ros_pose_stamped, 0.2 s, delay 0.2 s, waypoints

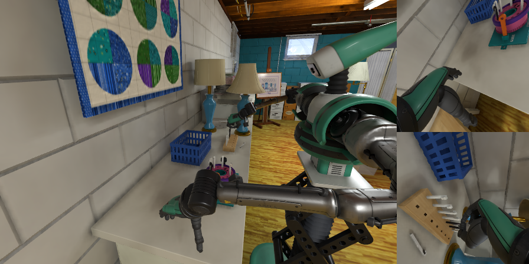R 420 -425 146, 1 -61 -80, 100 2 0, 0, tips 17 40 106, 19 51 108, 6 44 68, -10 42 61, -21 40 55. L 445 456 136, 0 1 -100, -77 63 1, 96, tips 15 17 120, 21 -111 122, 4 -112 123, -12 -112 118, -28 -109 99. Base. Camera 303 800 548, 28 -90 -34, -96 -29 -1
right_pose: {position: {x: 0.4198, y: -0.4250, z: 0.1460}, orientation: {x: 0.664, y: 0.676, z: -0.225, w: 0.228}}
right_gripper: {position: 0.0000}
right_thumb: {thumb_x: 0.0175, thumb_y: 0.0396, thumb_z: 0.1061}
right_index: {index_x: 0.0192, index_y: 0.0508, index_z: 0.1077}
right_middle: {middle_x: 0.0061, middle_y: 0.0441, middle_z: 0.0683}
right_ring: {ring_x: -0.0098, ring_y: 0.0415, ring_z: 0.0605}
right_little: {little_x: -0.0215, little_y: 0.0403, little_z: 0.0548}
left_pose: {position: {x: 0.4449, y: 0.4556, z: 0.1362}, orientation: {x: -0.427, y: 0.904, z: 0.005, w: 0.004}}
left_gripper: {position: 0.0960}
left_thumb: {thumb_x: 0.0146, thumb_y: 0.0171, thumb_z: 0.1204}
left_index: {index_x: 0.0208, index_y: -0.1109, index_z: 0.1219}
left_middle: {middle_x: 0.0036, middle_y: -0.1115, middle_z: 0.1230}
left_ring: {ring_x: -0.0125, ring_y: -0.1120, ring_z: 0.1185}
left_little: {little_x: -0.0284, little_y: -0.1090, little_z: 0.0987}
base: {forward: 0.0000, left: 0.0000, turn_left: 0.000}

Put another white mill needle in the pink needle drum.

right_pose: {position: {x: 0.4436, y: -0.3758, z: 0.1642}, orientation: {x: 0.703, y: 0.705, z: -0.064, w: 0.060}}
right_thumb: {thumb_x: 0.0175, thumb_y: 0.0406, thumb_z: 0.1051}
right_index: {index_x: 0.0192, index_y: 0.0483, index_z: 0.1061}
right_middle: {middle_x: 0.0059, middle_y: 0.0434, middle_z: 0.0691}
right_ring: {ring_x: -0.0099, ring_y: 0.0407, ring_z: 0.0610}
right_little: {little_x: -0.0212, little_y: 0.0405, little_z: 0.0548}
left_pose: {position: {x: 0.4451, y: 0.4555, z: 0.1361}, orientation: {x: -0.427, y: 0.904, z: 0.006, w: 0.002}}
left_thumb: {thumb_x: 0.0147, thumb_y: 0.0174, thumb_z: 0.1204}
left_middle: {middle_x: 0.0041, middle_y: -0.1117, middle_z: 0.1222}
left_ring: {ring_x: -0.0125, ring_y: -0.1118, ring_z: 0.1185}
left_little: {little_x: -0.0283, little_y: -0.1089, little_z: 0.0988}
base: {forward: 0.0001, left: -0.0001, turn_left: -0.001}
